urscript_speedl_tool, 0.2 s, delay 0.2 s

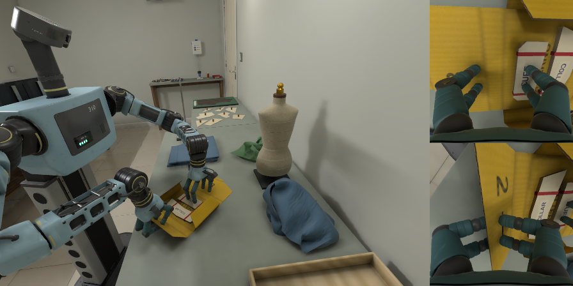R -221 537 469, 14 98 17, 60 -22 77, 1, tips 19 -14 106, 19 4 107, -19 4 107, -19 -11 107. L -98 545 627, -5 100 -7, -61 -8 -79, 72, tips 18 47 131, 19 -42 131, -19 -43 131, -19 46 131. Base. Camera 564, -3 45 89, 100 6 0

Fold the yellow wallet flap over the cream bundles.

speedl(in_tool([-0.002, 0.067, -0.003, 0.39, -0.03, 0.01]), a=5) # right
rq_move(255) # right
set_thumb([0.000, 0.000, 0.000]) # right
set_index([0.000, 0.000, 0.000]) # right
set_middle([0.000, 0.000, 0.000]) # right
set_ring([0.000, 0.000, 0.000]) # right
speedl(in_tool([0.000, -0.002, 0.001, 0.00, 0.00, 0.00]), a=5) # left
rq_move(79) # left
set_thumb([0.000, 0.000, 0.000]) # left
set_index([0.000, 0.000, 0.000]) # left
set_middle([0.000, 0.000, 0.000]) # left
set_ring([0.000, 0.000, 0.000]) # left
set_base([0.000, 0.000, 0.00])
